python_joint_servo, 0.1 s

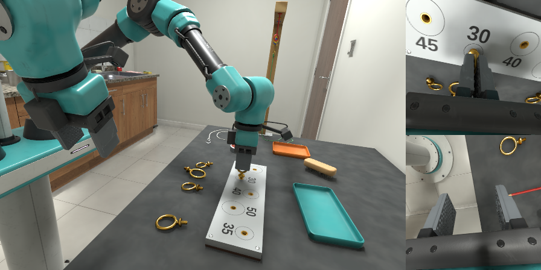R joints -5 22 114 4 45 -87, 520 -225 197, 0 39 -92, 100 0 -1, 57. L joints -16 59 77 -24 53 -143, 739 70 63, 0 0 -100, 8 -100 0, 5. Camera 773 -498 331, -24 91 -33, 96 28 6
right.servo_j([-0.086, 0.377, 1.983, 0.068, 0.783, -1.527])
right.gripper.move(0.057)
left.servo_j([-0.288, 1.027, 1.338, -0.424, 0.928, -2.489])
left.gripper.move(0.005)

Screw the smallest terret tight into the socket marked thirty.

left.servo_j([-0.288, 1.026, 1.338, -0.425, 0.929, -2.889])
left.gripper.move(0.028)
